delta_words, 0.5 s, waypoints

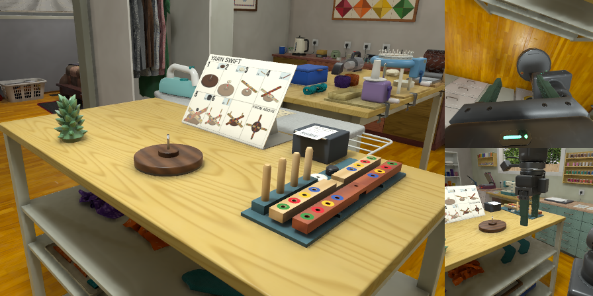R -681 150 796, 0 100 0, 91 0 -41, 76. Base. Camera 1399, 1 33 94, 100 -2 0

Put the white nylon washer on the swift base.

R right 180 down 55 away 72 cw 21 close 9
